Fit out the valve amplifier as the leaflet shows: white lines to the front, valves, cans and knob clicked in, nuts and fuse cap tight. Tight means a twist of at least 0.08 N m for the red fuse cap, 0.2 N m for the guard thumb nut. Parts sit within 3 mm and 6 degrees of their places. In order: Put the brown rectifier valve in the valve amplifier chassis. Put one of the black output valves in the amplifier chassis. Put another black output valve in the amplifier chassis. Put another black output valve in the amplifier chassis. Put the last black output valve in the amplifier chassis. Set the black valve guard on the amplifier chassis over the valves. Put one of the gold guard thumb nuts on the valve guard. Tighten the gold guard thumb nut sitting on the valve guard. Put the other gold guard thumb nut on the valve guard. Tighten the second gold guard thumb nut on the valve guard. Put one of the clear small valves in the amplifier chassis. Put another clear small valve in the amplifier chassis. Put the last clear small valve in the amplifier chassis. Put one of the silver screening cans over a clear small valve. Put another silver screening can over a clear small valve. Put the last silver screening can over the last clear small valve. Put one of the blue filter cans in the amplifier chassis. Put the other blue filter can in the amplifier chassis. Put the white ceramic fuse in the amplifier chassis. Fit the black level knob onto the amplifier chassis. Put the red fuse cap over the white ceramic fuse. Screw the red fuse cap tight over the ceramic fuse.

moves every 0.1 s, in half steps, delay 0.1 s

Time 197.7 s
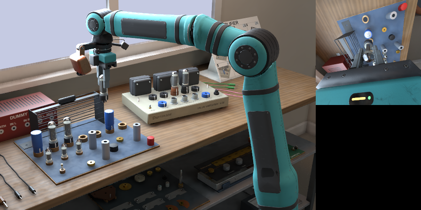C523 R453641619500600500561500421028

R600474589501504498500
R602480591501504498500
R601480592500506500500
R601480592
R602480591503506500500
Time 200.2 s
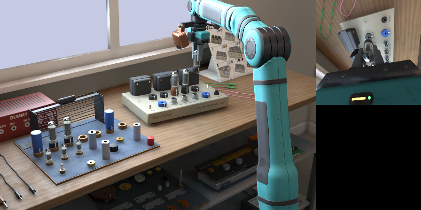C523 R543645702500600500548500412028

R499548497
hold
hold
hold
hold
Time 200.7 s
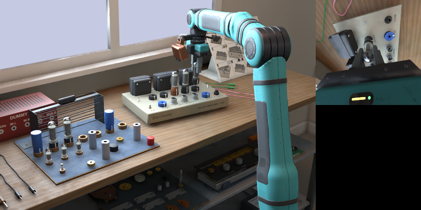C523 R543656702500600500548500412028

R501496498
hold
R500496496
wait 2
R500506496
R500518496
R500526496
R500530496
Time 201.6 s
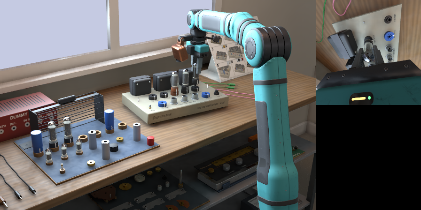C523 R543657702500600500548500412028

R500530496
R499532497
R499526497
R499522497
R499504497
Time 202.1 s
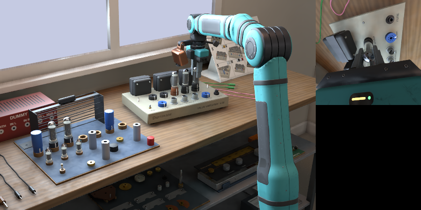C523 R543662702500600501548501412028

R499494497
R499492497
hold
hold
R500492496502500501514
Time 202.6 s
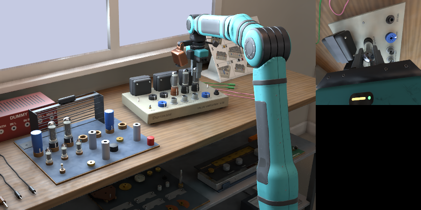C523 R543662702500600500548500412028

hold
R500494496500500500500
R501498498
hold
hold
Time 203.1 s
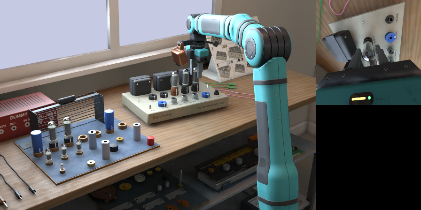C523 R543661701500600500548500412042

R499492497
R499472497
R499448497
R498424495
R492412489
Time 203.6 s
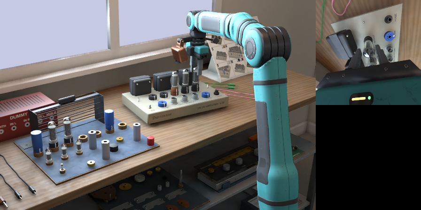C523 R543657702500600500548500412042

R473420471
R449438451500498500500
R426466432500496500500
R411486416
R403500411500496500500
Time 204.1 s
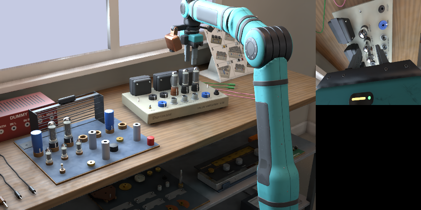C523 R534644693500600500549500413042

R401508407500496500500
R400510405
R400512406499496502500
R400512406499496502500
R399510407499494502500
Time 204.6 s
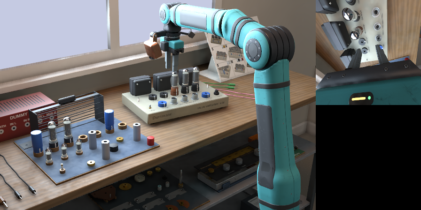C523 R512646674501600500552500414042

R398512405
R398512406499496502500
R399512405499496502500
R400512408
R400510407500496500500
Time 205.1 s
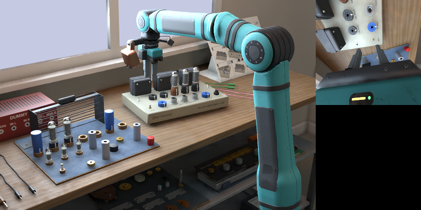C523 R491649655501600500555500416042

R400510408502496501500
R398512407501496503500
R399512406499496502500
R401512407499496502500
R401512408499496502500
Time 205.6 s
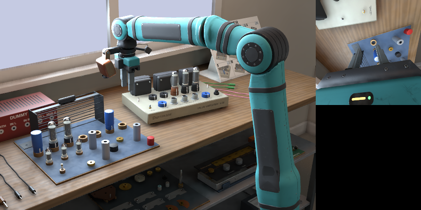C523 R469652636501600501557500418042

R400512409499496502500
R399512407499496502500
R398512408499496502500
R401512409499496502500
R401512408499496502500
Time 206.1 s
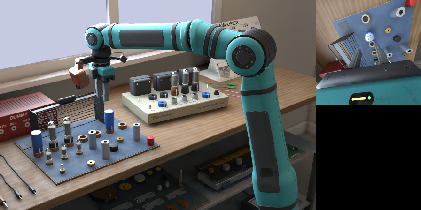C523 R448655616500600501559500419042

R400514409499496502500
R403512410499496502500
R408512416500496500500
R422508428500496500500
R440506443
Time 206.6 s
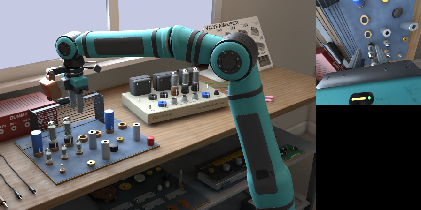C523 R427658597501600501561500421042

R465502467499498502500
hold
R498498496
hold
hold
hold
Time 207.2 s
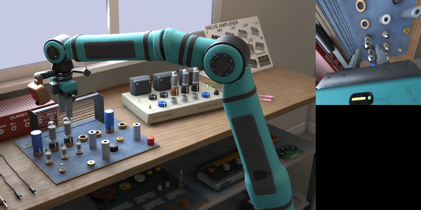C523 R421659592500600500562500422042

hold
R503498502
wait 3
R503514502
R503534502
R503550502
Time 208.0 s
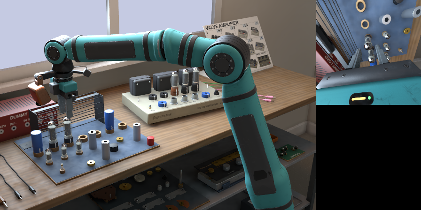C523 R421660592500600500562500422042

R504558501
R503554500
R503546500
R503528500
hold
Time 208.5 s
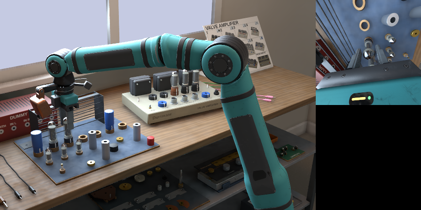C523 R421672592500600500562500422042

R503502500
hold
hold
R503496500500500500460
R503496500500500500460
R503496500499500502461
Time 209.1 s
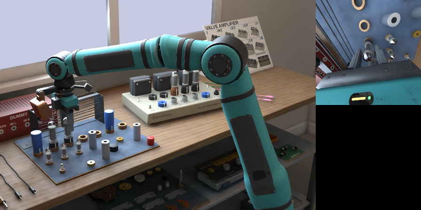C523 R421673592500600500562500422029

hold
hold
hold
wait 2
R502472501
R502444501
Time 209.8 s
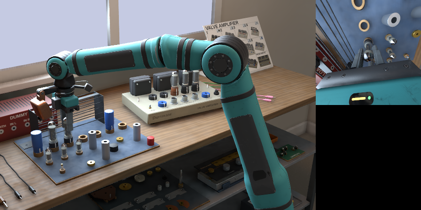C523 R421673592500600500562500422028

R504408501
R509388505
R522386520
R538398538501502498500
R562420563501504498500
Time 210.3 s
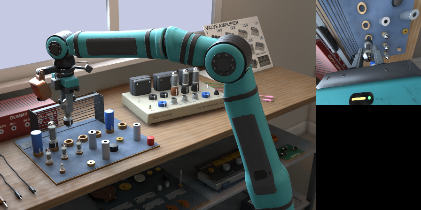C523 R422656593499600500562500422028

R580440582500506500500
R594462594
R600478600500506500500
R601488602
R600490603501506498500
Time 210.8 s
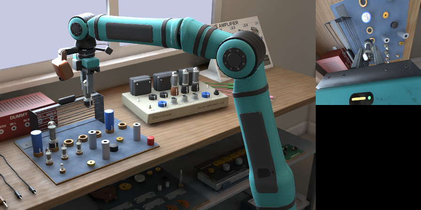C523 R440644612499600499560500420028

R600494604501506498500
R599494602501506498500
R600494601503506500500
R600496601
R600496602501506498500
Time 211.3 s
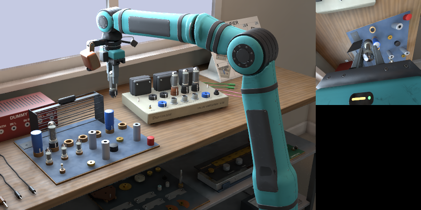C523 R460643633500600500556500417028

R600496602500506500500
R600494603500506500500
R601494602
R601496602503506499500
R600498601
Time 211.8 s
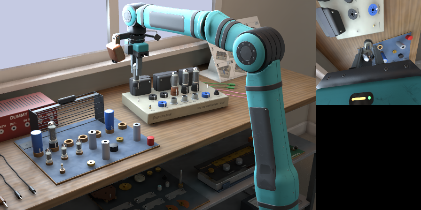C523 R481643655499600499553500415028

R599504602501506498500
R597514599501506498500
R589532593
R578548581501504498500
R556560555
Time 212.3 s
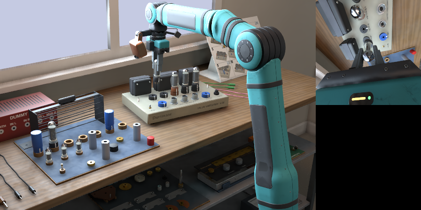C523 R501646676499600500550500413028

R534562533
R515544513
hold
hold
hold
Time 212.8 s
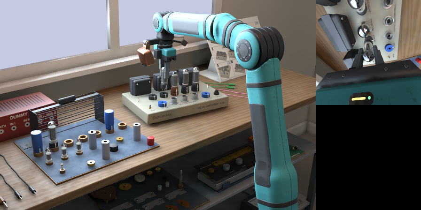C523 R507656683500600500549500413028

hold
hold
hold
R498496495
R497496494
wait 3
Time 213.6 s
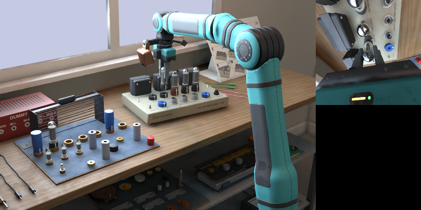C523 R507656682500600500549500413028

R501508498
R501520498502502501500
R499528497
R499530497
R500530496500500500500
R499534497
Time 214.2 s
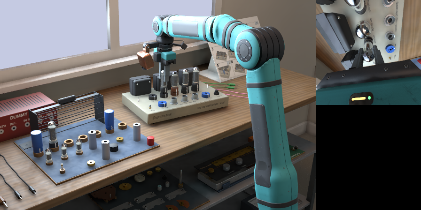C523 R507660682500600500548500412028

R499528497
R499522497
R499506497
R501496498
R501492498
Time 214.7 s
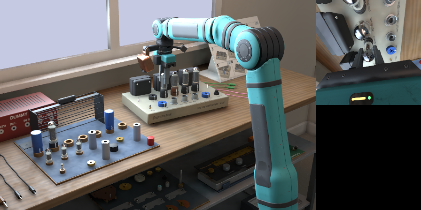C523 R507662682500600500548500413028

hold
hold
hold
R499492497500500500514
hold
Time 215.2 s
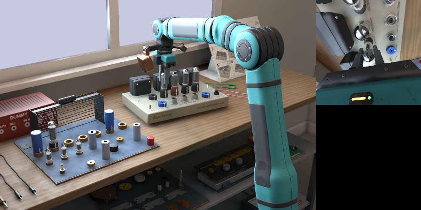C523 R507662682500600500549500413028

hold
hold
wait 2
R501486498
R501464498
R500436496
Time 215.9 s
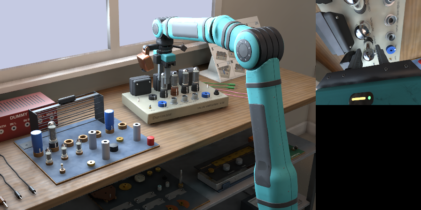C523 R507661682500600500548500413042

R498416492
R484414480
R464430462500498500500
R442454440
R423478420500496500500
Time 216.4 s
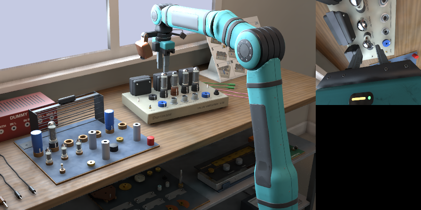C523 R505646680500600500549500413042

R412496407500496500500
R409506402500494500500
R407512400
R407514401499496502500
R405514401499496502500
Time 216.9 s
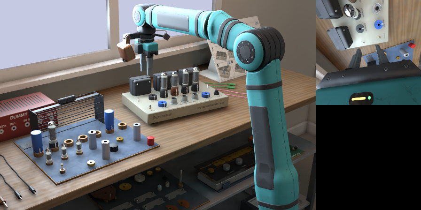C523 R487645662501600500551500414042

R405514403499494502500
R405516402
R406516401500494500500
R408514403
R408514403499496502500
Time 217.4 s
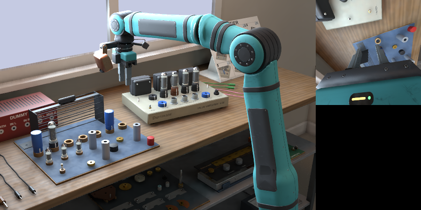C523 R467649641500600500554500416042

R408514403499496502500
R407514402499494502500
R406514403
R406514404499496502500
R408514404499496502500
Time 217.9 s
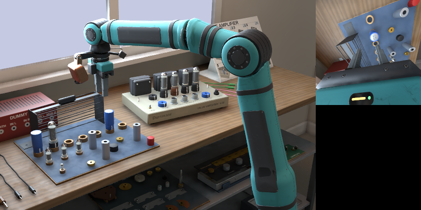C523 R447652621501600500557500418042

R409516404499496502500
R408514405499494502500
R407514403
R408516405499496502500
R412514407499496502500
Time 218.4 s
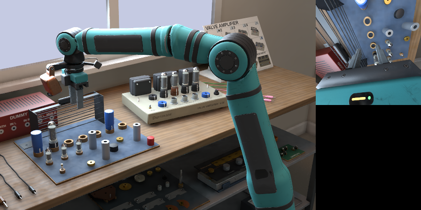C523 R427656601500600500560500420042

R423512417499496502500
R437508431500496500500
R457506454
R476502476
R492498491
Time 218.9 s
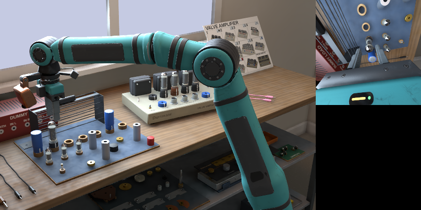C523 R410659584501600501562500421042

hold
hold
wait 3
R506496502
R508496503
hold
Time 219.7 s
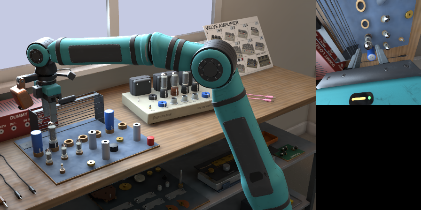C523 R409659583500600500562500422042

hold
hold
R502516501
R503534500
R503552500
R503556500
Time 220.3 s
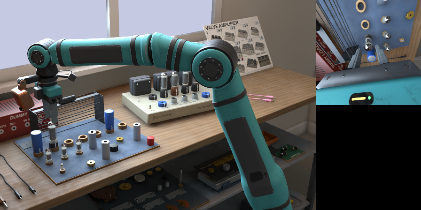C523 R410662583500600500562500422042

R503554500
R502546501
R503530500
hold
hold
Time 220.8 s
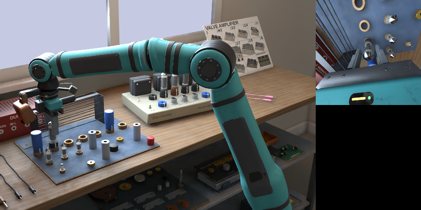C523 R410673583501600500562500422042

hold
hold
R502498501499498502460
R502498501499498502460
R502498501499500502461
R503496500
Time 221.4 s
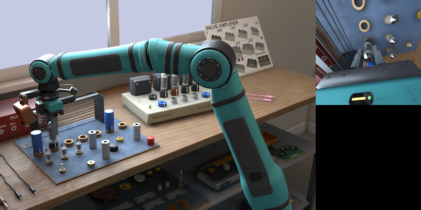C523 R410673583500600500563500422028

hold
hold
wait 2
R503472500
R503444500
R504408501
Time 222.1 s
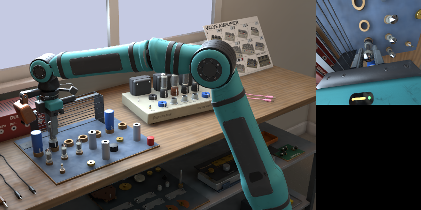C523 R410672583500600500562500422028

R506386505
R521384522
R539396541500502500500
R564420567500504500500
R582440586
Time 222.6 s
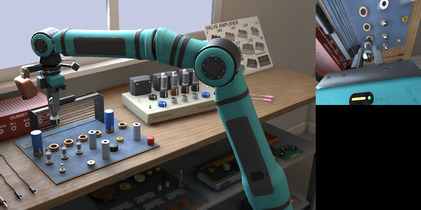C523 R413650587499600500562500421028

R594462597501504498500
R597478603501506498500
R599488604501506498500
R599492605500506500500
R600494604502506501500
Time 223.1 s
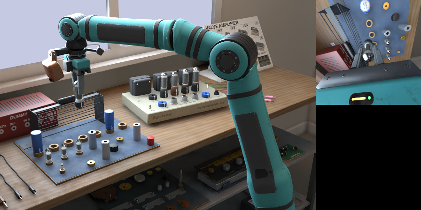C523 R432644608500600499559500419028

R600494604502506501500
R600496605503506500500
R599494606501506498500
R600496605501506498500
R601496604501506498500
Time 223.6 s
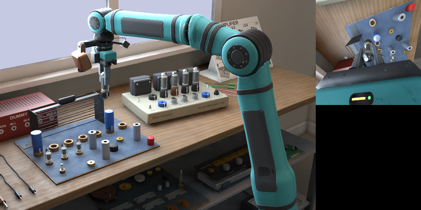C523 R453643630499600500555500417028

R601496605
R599494605501506498500
R600494604
R598496604500506500500
R599502603502506501500
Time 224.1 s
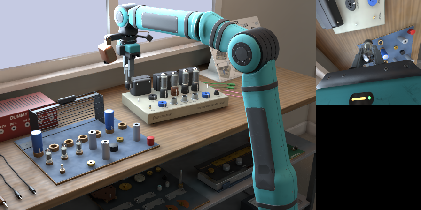C523 R472643650500600499552500415028

R597512603503506499500
R590532595503506499500
R579550583
R557562558
R533562535
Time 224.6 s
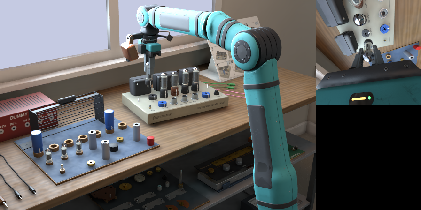C523 R493649673499600500549500413028

R514544512
hold
hold
hold
hold
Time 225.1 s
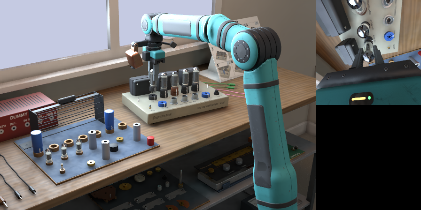C523 R496656676500600500549500413028

hold
hold
R499496497
R497496496
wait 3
R500508496500502500500
R501518494
R500528496
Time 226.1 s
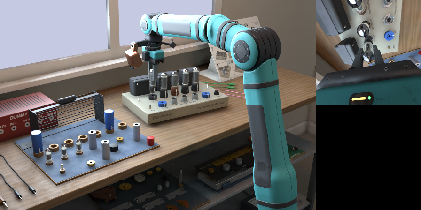C523 R495656676500600500548500413028

R502530496
R502532496
R501532498
R501526498
hold
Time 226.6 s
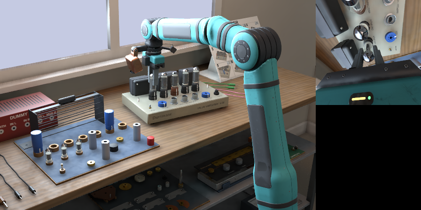C523 R495661675499600501548501412028

R499506497
R499496497
R499494497
R501492498
hold
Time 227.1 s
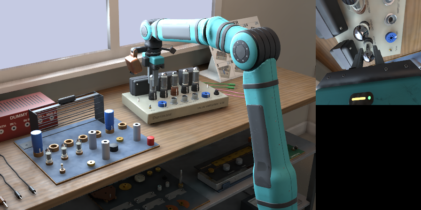C523 R495662676500600500548500412028

hold
R502492496500500500511
hold
R499496497
hold
hold
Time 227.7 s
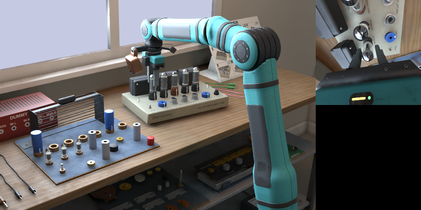C523 R495661675500600500548500412039

hold
R502492496
R501472498
R501448498
R497424496
